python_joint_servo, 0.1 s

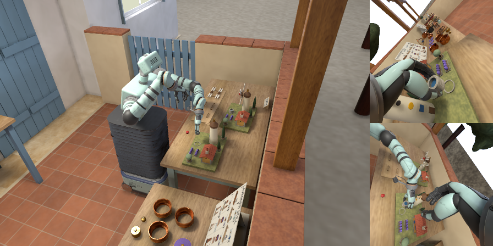R joints 109 86 -44 100 149 -109 42, 472 -234 402, 0 0 -100, 71 71 0, 23, tips 12 21 105, 20 57 105, 6 57 105. L joints 91 22 -59 80 94 -63 15, 545 -153 112, 4 -16 -99, -28 95 -16, 30, tips 12 -17 104, 19 -60 105, 6 -60 105. Torso joints 150. Base. Camera 978 -1460 1231, -30 74 -60, 94 34 -4
right.servo_j([1.908, 1.493, -0.775, 1.748, 2.605, -1.898, 0.731])
right.gripper.move(0.023)
right.move_thumb(0.012, 0.021, 0.105)
right.move_index(0.020, 0.057, 0.105)
right.move_middle(0.006, 0.057, 0.105)
left.servo_j([1.586, 0.391, -1.026, 1.389, 1.648, -1.102, 0.265])
left.gripper.move(0.030)
left.move_thumb(0.012, -0.017, 0.104)
left.move_index(0.019, -0.060, 0.105)
left.move_middle(0.006, -0.060, 0.105)
torso.move(0.150)
base.move(0.000, 0.000, 0.000)

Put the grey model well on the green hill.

left.servo_j([1.547, 0.282, -1.037, 1.240, 1.615, -1.037, 0.128])
left.gripper.move(0.015)
left.move_thumb(0.014, -0.033, 0.100)
left.move_index(0.018, -0.051, 0.103)
left.move_middle(0.006, -0.054, 0.103)
